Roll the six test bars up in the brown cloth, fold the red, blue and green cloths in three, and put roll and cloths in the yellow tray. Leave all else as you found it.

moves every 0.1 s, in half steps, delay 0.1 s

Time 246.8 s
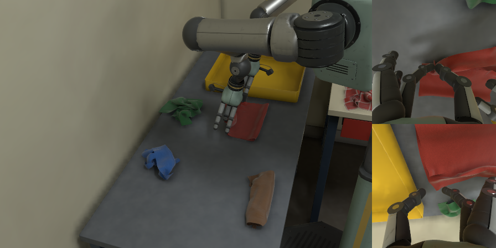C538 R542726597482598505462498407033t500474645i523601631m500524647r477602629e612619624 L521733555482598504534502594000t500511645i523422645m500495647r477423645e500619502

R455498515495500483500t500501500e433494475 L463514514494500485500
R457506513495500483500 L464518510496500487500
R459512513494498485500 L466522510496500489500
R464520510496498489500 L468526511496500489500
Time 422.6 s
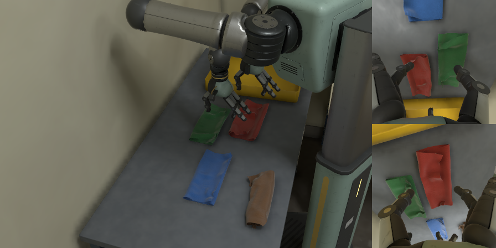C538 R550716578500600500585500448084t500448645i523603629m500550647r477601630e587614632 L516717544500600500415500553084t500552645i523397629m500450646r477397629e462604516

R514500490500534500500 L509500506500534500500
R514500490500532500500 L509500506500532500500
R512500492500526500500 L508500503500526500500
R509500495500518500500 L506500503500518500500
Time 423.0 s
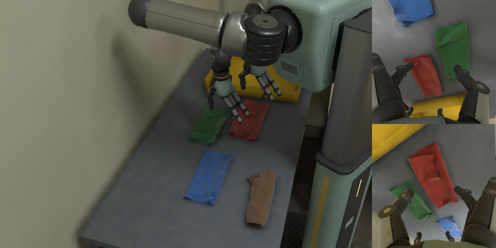C538 R552717576500600500570500428084t500448645i523603629m500550647r477601630e588615632 L518717545500600499430501572084t500552645i523397629m500450646r477397629e463604518

R505500497500510500500 L504498501502510500500
hold
hold
hold
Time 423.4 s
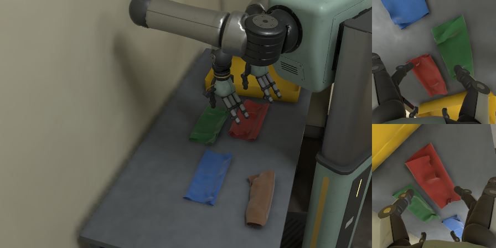C538 R553717576500600500565500424084t500448645i523603629m500550647r477601630e588616632 L518717545500600500435500576084t500552645i523397629m500450646r477397629e463604518

B498501503
B490506512
R502498498 B479512526
B468518540
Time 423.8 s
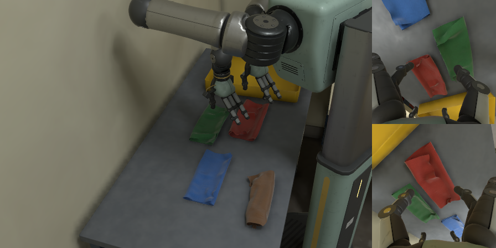C538 R552717573500600500567500425084t500448645i523603629m500550647r477601630e584616627 L518718542500600500433501574084t500552645i523397629m500450646r477397629e464604508

B459523551
B452527560
L501500496500500500500 B446529567
B444530570
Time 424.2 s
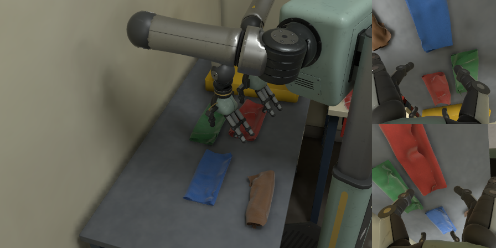C538 R546717543500600500578500437084t500448645i523603629m500550647r477601630e568616601 L517717507500600500422500563084t500552645i523397629m500450646r477397629e470604463

B443530571
B445529569
B449527563
B456524555
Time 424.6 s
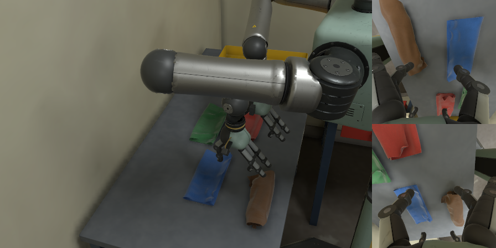C538 R546717505500600501589500455084t500448645i523603629m500550647r477601630e556616567 L526717464501600500411500545084t500552645i523397629m500450646r477397629e488604412

B464520546
B474515535
B485509520
hold
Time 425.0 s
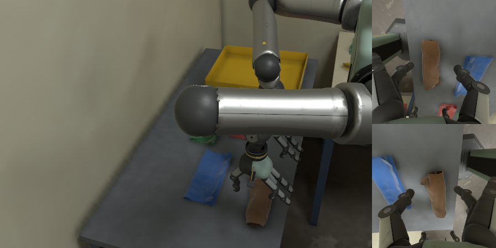C538 R550717483500600501594501466084t500448645i523603629m500550647r477601630e553616549 L535717439500600501406500534084t500552645i523397629m500450646r477397629e501604388

hold
hold
hold
hold
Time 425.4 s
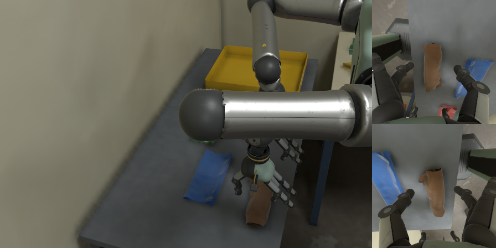C538 R550717483500600500594500467084t500448645i523603629m500550647r477601630e552616549 L534718440501600500406501533084t500552645i523397629m500450646r477397629e501604388

hold
hold
hold
hold
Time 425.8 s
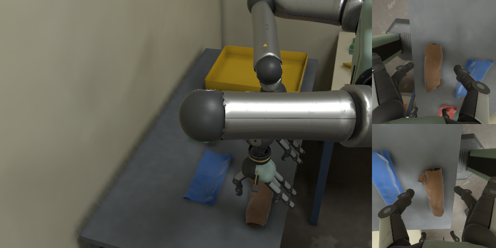C538 R550717482500600500594500467084t500448645i523603629m500550647r477601630e552616549 L535717439500600500406500533084t500552645i523397629m500450646r477397629e501604388

R500512500 L502512500
R500528500500498500500 L505526497500498500500
R498544500 L507544495
R494556499500496500500 L507556495500498502500
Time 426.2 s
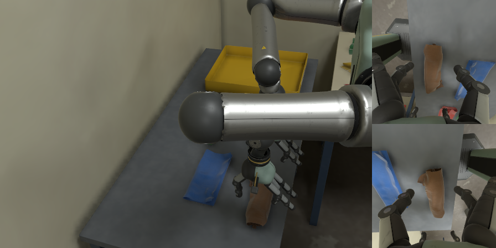C538 R550721483500600500595500467084t500448645i523603629m500550647r477601630e552620548 L535721439501600500405501532084t500552645i523397629m500450646r477397629e501609388

R494562499 L505562495500498502500
R496564501 L505562497e501566492
R500562500 L504562499500498500500e504570489
R502560500500498502500 L502560498e507560495
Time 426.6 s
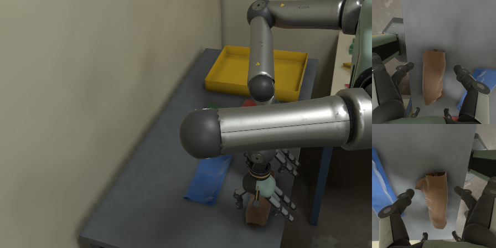C538 R548735483501600500595500469084t500448645i523603629m500550647r477601630e552630547 L536735438500600500405500531084t500552645i523397629m500450646r477397629e501622388

R502548500 L502548500e506548491
R502534500 L502534500e508544487
R502518500 L502516500e506528487
hold
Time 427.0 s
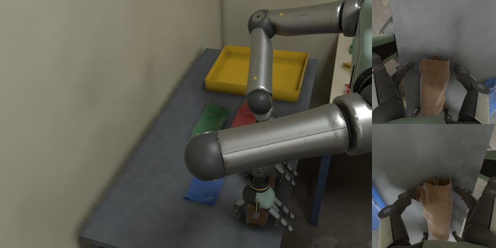C538 R549744482500600500595500470084t500448645i523603629m500550647r477601630e553635546 L536745438500600500405500531084t500552645i523397629m500450646r477397629e502631386

hold
hold
Rt500504500m500497500 L500500500t500494500m500504500
Rt500505500m500495500 Lt500493500m500505500
hold
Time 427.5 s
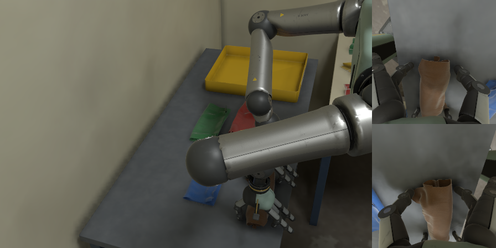C538 R549744482500600500595500470083t500449645i523603629m500550647r477601630e553635546 L536745438500600500405500531082t500550645i523397629m500450646r477397629e502631386

Rm500495500 Lt500497500m500506500
Rt500502500m500495500 Lt500499500m500506500
Rm500494500 Lm500506500
Rt500502500 Lt500499500m500506501
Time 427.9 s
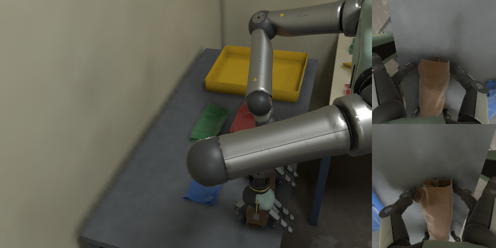C538 R549744482500600500595500470078t500452645i523603629m500548646r477601630e553635546 L536745438500600500405500531073t500546645i523397629m500455646r477397629e502631386

Rt500502500m500494501 Lt500497500m500505501
Rt500503500m500494501 Lm500505500
L502500500t500496500m500505500
Rt500503500 Lt500495500m500505500
Rt500503500m500495500 Lm500505500
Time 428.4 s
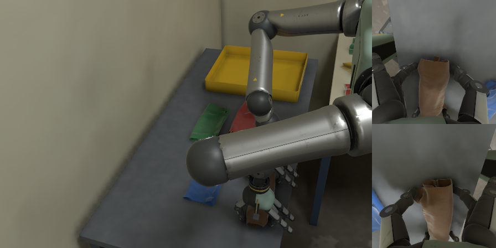C538 R549744482500600500595500470073t500455645i523603629m500545647r477601630e553635546 L536745438500600500405500531065t500543645i523397629m500460646r477397629e502631386

Rt500504500 Lt500495500m500505500
Rt500504500m500495500 Lt500495500m500505500
Rt500504500m500495500 Lt500495500m500505500
Rt500505500m500495500 Lt500495500m500505500
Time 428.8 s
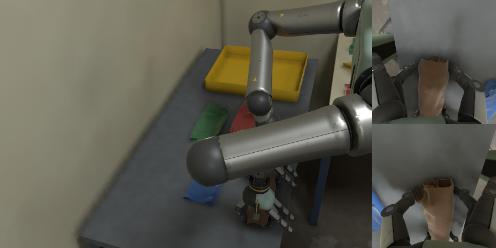C538 R549744482500600500595500470067t500459645i523603629m500544646r477601630e553635546 L536745438500600500405500531055t500537645i523397629m500465646r477397629e502631386

Rm500495500 Lt500495500m500505500
Rt500505500m500495501 Lt500495500m500505500
Rt500505500m500495501 Lt500495500m500505500
Rt500505500 Lt500495500m500505500
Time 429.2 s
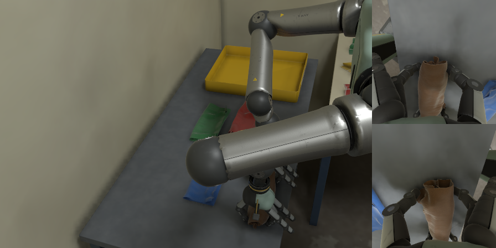C538 R549744482500600500595500470060t500463645i523603629m500541647r477601630e553635546 L536745438500600500405500531046t500532645i523397629m500469646r477397629e502631386

Rt500505500m500495500 Lt500495500m500505500
Rt500505500 Lt500494500m500505500
Rt500505500m500495500 Lt500494500m500505500
Rt500505500m500495500 Lt500494500m500505500
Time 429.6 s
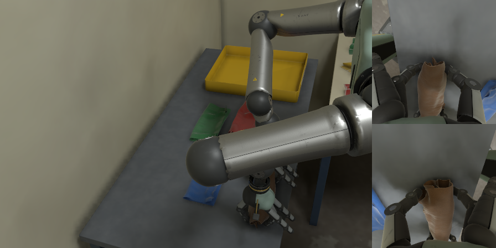C538 R548744482500600500595500470055t500467645i523603629m500539646r477601630e553635546 L536745438500600500405500531037t500528645i523397629m500473646r477397629e502631386

Rt500505500m500495500 Lt500494500m500505500
Rt500505500m500495500 Lt500494500m500505500
Rt500506500m500495500 Lt500494499m500505500
Rm500495500 Lt500494499m500505500
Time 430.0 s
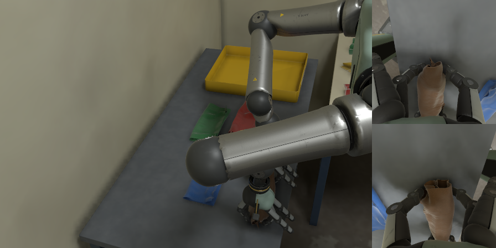C538 R548744482500600500595500470048t500471645i523603629m500536646r477601630e553635546 L536745438500600500405500531026t500523645i523397629m500479646r477397629e502631386

Rt500506499m500495500 Lt500494500m500505500
Rt500506499m500495500 Lm500505500
Rt500506500m500495500 Lt500495500m500505500
Lt500495500m500505500
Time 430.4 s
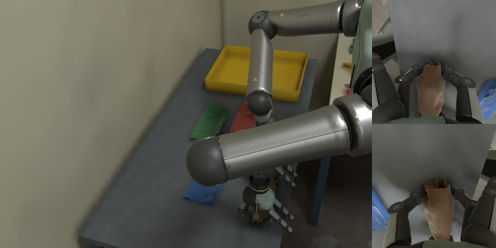C538 R549744482500600500595500470039t500476645i523603629m500533646r477601630e553635546 L536745438500600500405500531016t500518645i523397629m500484647r477397629e502631386

Rt500504500m500495500 Lt500494500m500505500
Rt500505500m500495500 Lt500495500m500505500
Rt500505500 Lt500494500m500505500
Rt500505500m500495500 Lt500494500m500506500
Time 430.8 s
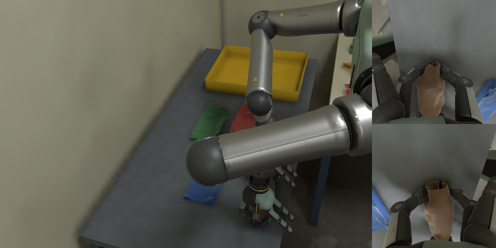C538 R548744482500600500595500470031t500480645i523603629m500529646r477601630e553635546 L536745438500600500405500531007t500513646i523397629m500488647r477397629e502631386

Rt500505500 Lt500494499m500506499
Rt500505500m500495500 Lt500493499m500507499
Rt500505500 Lt500493499m500507499
Rt500505500m500495500 Lt500493497m500510496
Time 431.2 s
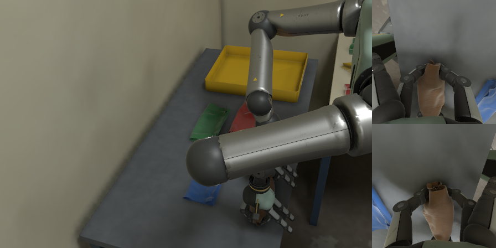C538 R548744482499600500595501470024t500484645i523603629m500525646r477601630e553635546 L536744438500600500405500531004t500511646i523397629m500490648r477397629e502631386

Rt500505500m500495500 Lt500481490i500503502m500528485r500503503
Rt500505500 Lt500470482i500506505m500542471r500506505
Rt500505500m500495500 Lt500467479i500508507m500545465r500508506
Rt500506500m500495500 Li500507505m500545466r500507505
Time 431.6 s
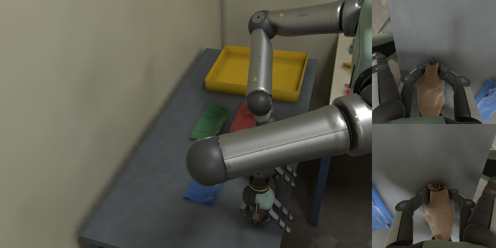C538 R548744482499600500595501470015t500488645i523603629m500521647r477601630e553635546 L536745438500600500405500531002t500510646i523405636m500491647r477404634e502631386

Rt500506500m500495500 Li500505503r500506505
Rt500506500m500495500 Lt500468480i500504503r500507504
Rt500506500m500494500 Li500506504r500507504
Rt500507499m500494499 Li500506504r500507504
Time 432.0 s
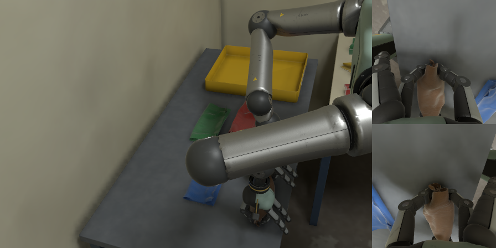C538 R548744482499600500595501470009t500492646i523603629m500518647r477601630e553634546 L536745438500600500405500531002t500510645i523410639m500491647r477411639e502631386

Rt500507499m500493499 Li500503502r500507504
Rm500493499 Li500501501r500507504
Rt500507496m500489496r500501499 Lr500507504
R506506499t500519489i500497503m500472486r500498501 Li500499499r500506503
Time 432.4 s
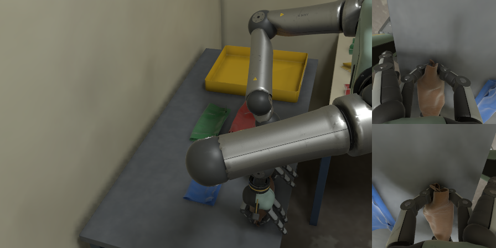C538 R548744482499600500595501470005t500494646i523603629m500517648r477601630e553634546 L536745438500600500405500531002t500510645i523413641m500491647r477419643e502631386

Rt500529482i500494505m500458474r500495504 Li500498499
Rt500530479i500492506m500456470r500493505
Rt500530480i500493505r500495504
R506504499i500494505m500457471r500497502
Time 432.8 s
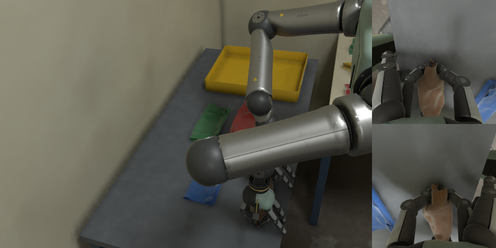C538 R548744482499600500595501470001t500496644i523595635m500515646r477591639e553635546 L536745438500600500405500531002t500510645i523413642m500491647r477422645e502631386

Ri500493504r500499501
Ri500493504r500499501
R506504499i500493504r500497502 L502504498
Ri500493504r500498501
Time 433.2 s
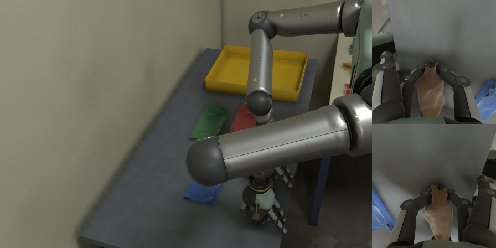C538 R548744482499600500595501470001t500496645i523587640m500515646r477590640e553635546 L536745438500600500405500531002t500510645i523413641m500491647r477422645e502631386

R507504497i500493504
Ri500493504 L502504500
Ri500495502
R507504497i500496502
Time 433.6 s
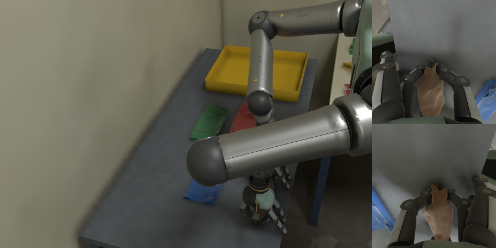C538 R549744482499600500595501470001t500496644i523578645m500515646r477584643e553635545 L536745438500600500405500531002t500510645i523413641m500491647r477422645e502631386

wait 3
R507504497
hold
L504504503
hold
R507504497
